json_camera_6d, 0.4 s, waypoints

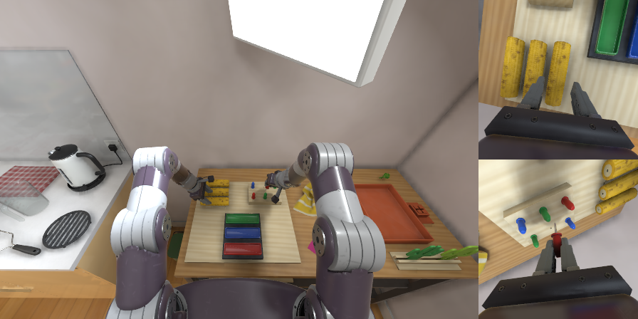R 148 120 881, -25 24 94, -95 -27 -18, 15. L -154 188 898, 38 55 75, -1 81 -59, 53. Base. Camera 854, 0 -72 -69
{"right": {"position": [0.148, 0.120, 0.881], "rotation": [-0.210, 0.932, -0.295, -0.945, -0.271, -0.181], "gripper": 0.015}, "left": {"position": [-0.154, 0.188, 0.898], "rotation": [0.927, -0.216, -0.308, -0.006, 0.810, -0.586], "gripper": 0.053}, "base": [0.000, 0.000, 0.000]}

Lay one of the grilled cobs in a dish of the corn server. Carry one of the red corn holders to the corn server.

{"right": {"position": [0.150, 0.134, 0.874], "rotation": [-0.278, 0.897, -0.344, -0.923, -0.349, -0.163], "gripper": 0.001}, "left": {"position": [-0.147, 0.198, 0.914], "rotation": [0.926, -0.220, -0.308, -0.001, 0.812, -0.584], "gripper": 0.053}, "base": [0.000, 0.000, 0.000]}
